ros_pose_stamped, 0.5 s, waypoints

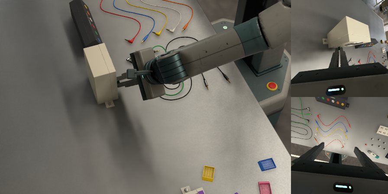R 442 5 237, 0 0 -100, 0 -100 0, 128. L 681 345 38, 32 -60 -73, -7 -78 62, 7. Camera 976 1155 1133, -25 -54 -81, -90 43 -1
right_pose: {position: {x: 0.4421, y: 0.0052, z: 0.2373}, orientation: {x: 1.000, y: 0.000, z: -0.001, w: 0.001}}
right_gripper: {position: 0.1280}
left_pose: {position: {x: 0.6807, y: 0.3448, z: 0.0378}, orientation: {x: 0.930, y: 0.019, z: 0.166, w: 0.327}}
left_gripper: {position: 0.0066}

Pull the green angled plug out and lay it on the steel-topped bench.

right_pose: {position: {x: 0.4411, y: 0.0051, z: 0.2377}, orientation: {x: 1.000, y: 0.000, z: -0.001, w: 0.000}}
left_pose: {position: {x: 0.6549, y: 0.3460, z: 0.0387}, orientation: {x: 0.930, y: 0.017, z: 0.165, w: 0.329}}
left_gripper: {position: 0.0000}
